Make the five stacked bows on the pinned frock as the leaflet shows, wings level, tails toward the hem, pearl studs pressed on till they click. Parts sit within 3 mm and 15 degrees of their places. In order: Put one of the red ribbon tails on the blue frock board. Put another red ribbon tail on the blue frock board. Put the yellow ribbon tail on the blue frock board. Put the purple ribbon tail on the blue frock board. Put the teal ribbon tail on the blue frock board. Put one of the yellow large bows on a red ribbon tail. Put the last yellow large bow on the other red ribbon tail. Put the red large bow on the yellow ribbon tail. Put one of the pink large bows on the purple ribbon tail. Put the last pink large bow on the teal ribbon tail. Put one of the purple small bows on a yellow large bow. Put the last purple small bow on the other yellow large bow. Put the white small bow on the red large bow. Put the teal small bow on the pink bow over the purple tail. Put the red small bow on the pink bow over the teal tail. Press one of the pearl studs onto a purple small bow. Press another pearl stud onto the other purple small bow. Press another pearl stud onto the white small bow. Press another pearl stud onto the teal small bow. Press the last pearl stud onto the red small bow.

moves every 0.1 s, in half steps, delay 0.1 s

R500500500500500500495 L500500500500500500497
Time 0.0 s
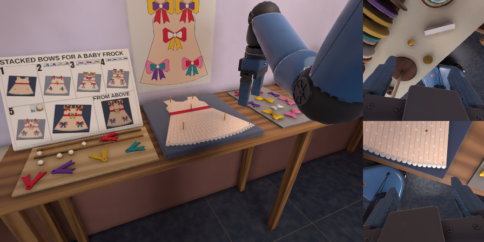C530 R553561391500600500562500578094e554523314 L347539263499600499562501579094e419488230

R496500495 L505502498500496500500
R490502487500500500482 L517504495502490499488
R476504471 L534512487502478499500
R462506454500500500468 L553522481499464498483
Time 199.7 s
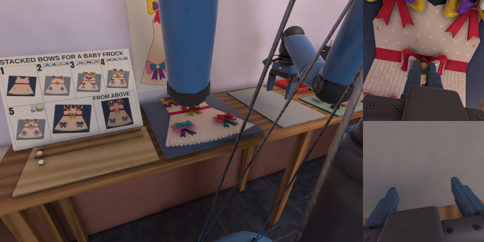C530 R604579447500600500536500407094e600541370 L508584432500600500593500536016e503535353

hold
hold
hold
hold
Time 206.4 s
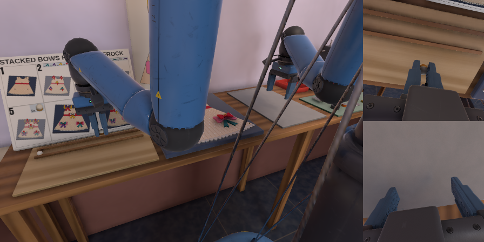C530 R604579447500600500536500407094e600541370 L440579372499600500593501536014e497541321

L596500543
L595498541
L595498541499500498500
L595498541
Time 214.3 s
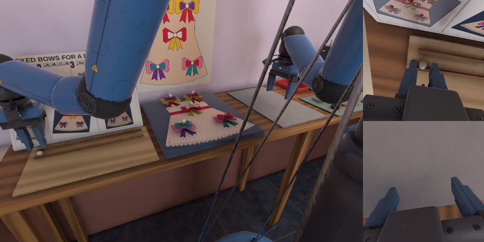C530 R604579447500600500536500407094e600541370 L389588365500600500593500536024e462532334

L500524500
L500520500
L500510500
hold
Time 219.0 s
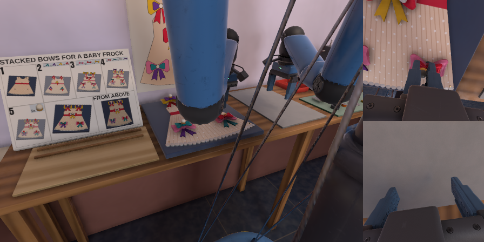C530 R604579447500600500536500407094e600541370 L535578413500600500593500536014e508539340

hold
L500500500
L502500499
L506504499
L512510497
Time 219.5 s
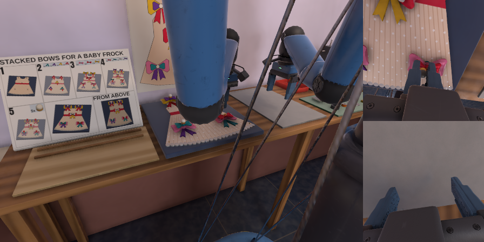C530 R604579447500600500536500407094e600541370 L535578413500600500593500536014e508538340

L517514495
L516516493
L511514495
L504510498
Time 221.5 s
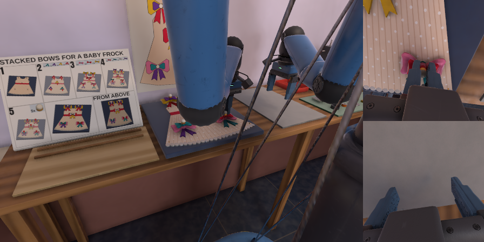C530 R604579447500600500536500407094e600541370 L538583411500600500593500536014e509539339

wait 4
L500500500500500500515
L500500500500500500510
hold
hold
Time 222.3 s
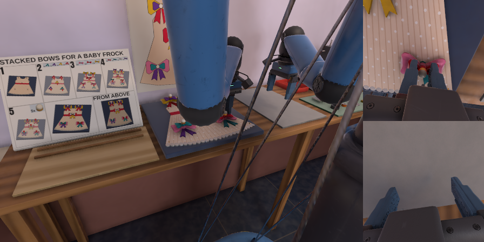C530 R604579447500600500536500407094e600541370 L538583411500600500593500536029e509539339

hold
hold
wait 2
L500486500
L496474500500500500507
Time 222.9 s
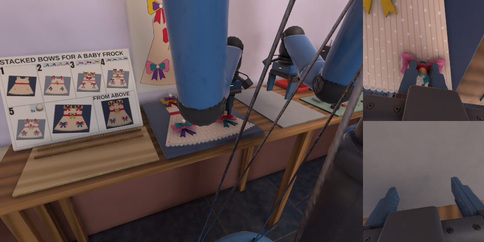C530 R604579447500600500536500407094e600541370 L538582411500600500593500536024e509539339

L470474491
L440478483500500500518
L417486476
L403496469498500501512
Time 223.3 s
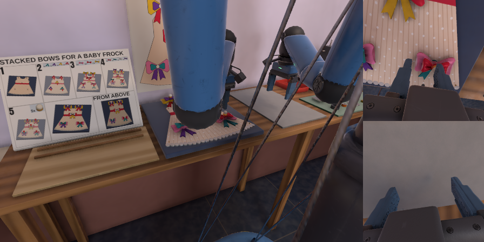C530 R604579447500600500536500407094e600541370 L529578409500600501593499536042e507539337

L398502469
L398502469500500500511
L398500469
L397500469501500502511
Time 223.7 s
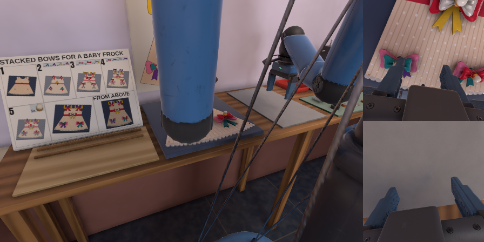C530 R604579447500600500536500407094e600541370 L507577402501600500593499536064e501541327

L397500469
L397502469499500503512
L397502469
L397500469501500502507
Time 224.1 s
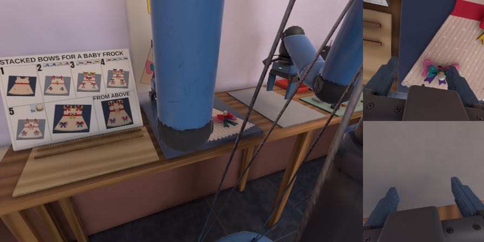C530 R604579447500600500536500407094e600541370 L484578395501600500593499536087e500541321

L397500471
L397502471
L397502469
L397504469
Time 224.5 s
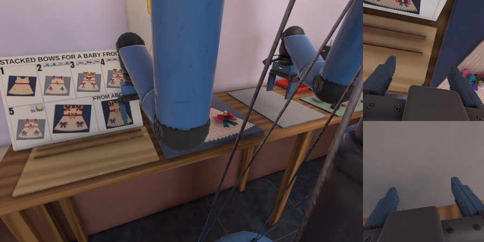C530 R604579447500600500536500407094e600541370 L462578388501600501593499536094e499541321

L397504469
L397504469
L402504471
L412504475
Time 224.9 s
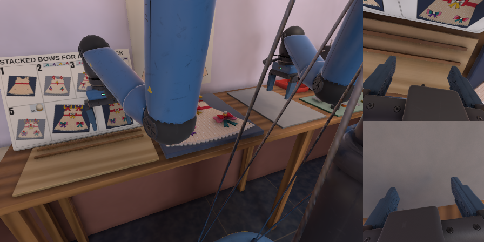C530 R604579447500600500536500407094e600541370 L439579382501600500593499536094e493541326

L435502483
L460500489
L482500495
hold
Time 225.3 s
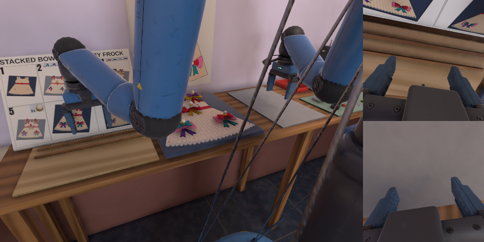C530 R604579447500600500536500407094e600541370 L427579378500600500593500536094e486540329

hold
L500500500
hold
hold
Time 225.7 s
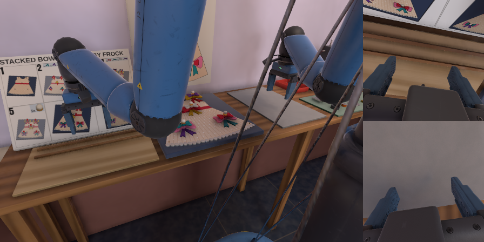C530 R604579447500600500536500407094e600541370 L427579378500600500593500536094e487540329

hold
hold
hold
hold
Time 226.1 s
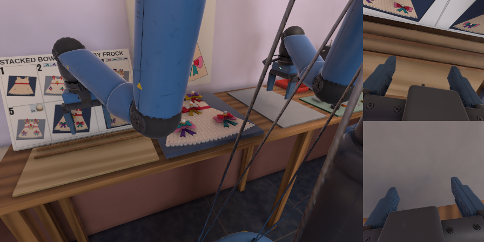C530 R604579447500600500536500407094e600541370 L427579378500600500593500536094e487540329

hold
hold
hold
hold
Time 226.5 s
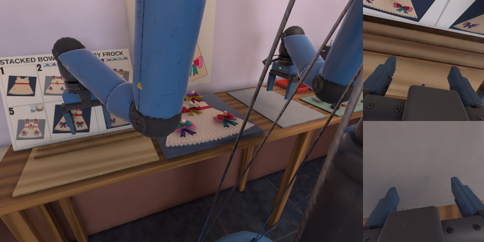C530 R604579447500600500536500407094e600541370 L427579378500600500593500536094e487540329

done
